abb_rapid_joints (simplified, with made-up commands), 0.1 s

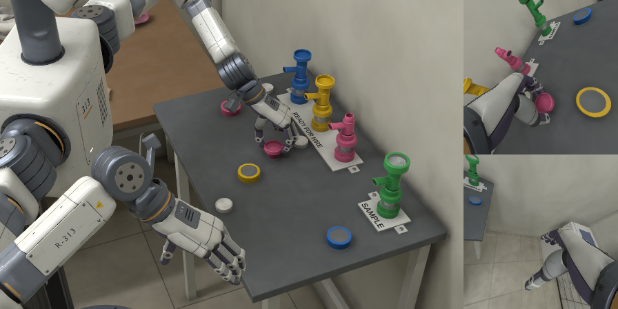R joints 114 89 -83 135 85 -86 47, 400 -330 319, 0 0 -100, 100 0 0, 96, tips 15 -12 123, 21 106 124, 4 106 125, -13 107 122, -28 104 102. L joints 93 75 -123 123 34 -42 68, 465 307 35, 0 0 -100, -99 14 0, 44, tips 15 -15 125, 23 -75 126, 6 -74 126, -10 -40 66, -21 -39 59. Torso joints 740. Base. Camera 561 -1046 1186, -11 74 -66, 99 14 -1
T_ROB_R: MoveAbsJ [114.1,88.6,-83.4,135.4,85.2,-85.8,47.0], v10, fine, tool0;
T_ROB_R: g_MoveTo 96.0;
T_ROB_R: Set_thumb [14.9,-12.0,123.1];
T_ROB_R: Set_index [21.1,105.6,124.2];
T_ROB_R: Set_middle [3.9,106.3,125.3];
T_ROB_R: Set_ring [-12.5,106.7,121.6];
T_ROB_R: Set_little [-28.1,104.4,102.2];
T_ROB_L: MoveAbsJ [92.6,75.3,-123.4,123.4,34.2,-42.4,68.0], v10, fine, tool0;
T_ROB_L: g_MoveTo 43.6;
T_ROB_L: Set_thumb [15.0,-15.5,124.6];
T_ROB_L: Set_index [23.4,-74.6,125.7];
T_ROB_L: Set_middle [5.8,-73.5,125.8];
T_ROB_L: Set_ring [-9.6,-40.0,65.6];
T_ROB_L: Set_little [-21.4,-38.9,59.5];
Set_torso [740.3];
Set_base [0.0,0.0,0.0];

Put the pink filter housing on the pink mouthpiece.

T_ROB_L: MoveAbsJ [95.3,76.6,-122.4,124.6,38.8,-44.1,64.3], v150, fine, tool0;
T_ROB_L: g_MoveTo 29.4;
T_ROB_L: Set_thumb [15.0,-17.3,124.0];
T_ROB_L: Set_index [23.3,-70.1,125.7];
T_ROB_L: Set_middle [5.8,-72.5,125.1];
T_ROB_L: Set_little [-21.2,-39.0,59.3];
